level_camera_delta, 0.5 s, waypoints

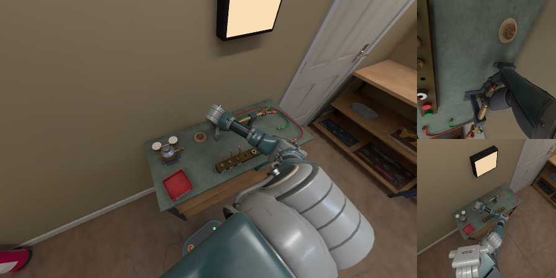R 133 619 509, 83 50 24, -55 74 39, 1, tips 16 38 124, 24 56 125, 6 52 125, -10 43 56, -22 42 51. Base. Head -35 55. Camera 751, 0 82 57, 100 0 0

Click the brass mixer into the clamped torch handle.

R494510522494480466499t501508498i499494498m500497499r500499500l500500500 B500500500
